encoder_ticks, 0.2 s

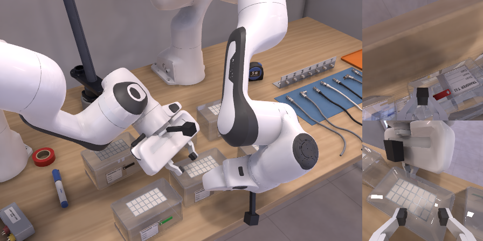R joints 147 -54 -111 141 -139 60 -61, 482 -28 95, 74 18 -65, 24 -97 0, 50. L joints 10 56 22 80 2 77 -1, 577 34 35, -60 -8 -80, -34 -88 34, 0. Camera 1004 -494 775, -59 52 -62, 67 74 -2
3719,1438,782,3650,468,2734,1357,50,2163,2688,2293,2963,2076,2923,2040,0

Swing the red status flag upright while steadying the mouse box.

3722,1435,776,3649,466,2734,1358,50,2163,2676,2295,2964,2078,2933,2044,0
